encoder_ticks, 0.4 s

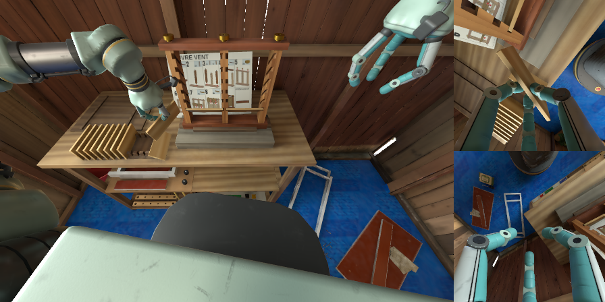R joints 131 40 -107 86 -106 129 143, 486 -259 385, 0 -1 -100, 82 58 -1, 49, tips 0 -33 147, 28 16 147, -28 16 147. L joints 117 59 -112 117 -121 95 -82, 486 317 205, 28 6 -96, -34 -93 -15, 12, tips 0 9 147, 13 -10 147, -13 -9 147. Torso joints 294. Base. Camera 99 13 562, 60 10 -80, 16 -99 0
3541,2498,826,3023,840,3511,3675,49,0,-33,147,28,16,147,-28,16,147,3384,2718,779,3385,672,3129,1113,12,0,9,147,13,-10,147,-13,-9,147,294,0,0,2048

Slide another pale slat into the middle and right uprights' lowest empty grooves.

3541,2499,826,3023,841,3511,3675,49,0,-33,147,29,15,147,-28,15,147,3407,2550,797,3466,578,3117,1111,0,0,-3,141,10,-1,144,-11,-1,145,294,0,0,2048
